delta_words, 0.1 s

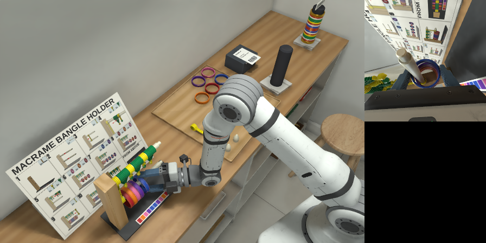R -132 912 516, -99 10 -9, 11 98 -14, 68. Base. Camera 1015, 0 76 65, 100 0 0

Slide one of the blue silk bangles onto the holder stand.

R left 6 down 4 near 7 close 10 B500500500
